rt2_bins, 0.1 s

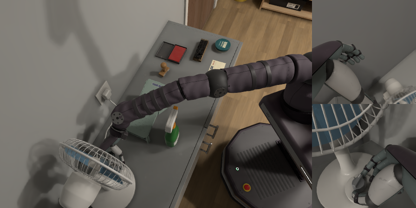R 861 -166 49, 4 69 -73, 100 -6 0, 18, tips 16 17 139, 15 64 141, 7 35 80, -9 32 70, -22 32 62. L 588 184 347, 70 -70 -13, -71 -69 -10, 114, tips 15 24 137, 21 -109 141, 4 -109 140, -13 -110 136, -28 -111 118. Camera 689 104 1006, -8 -46 -89, -94 32 -8

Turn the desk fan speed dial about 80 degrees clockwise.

0 128 128 128 128 128 128 227 128 129 128 128 127 128 128 128 128 128 128 128 128 128 128 128 128 128 128 128 128 0 128 128 128 128 128 128 128 128 128 128 128 128 128 128 128
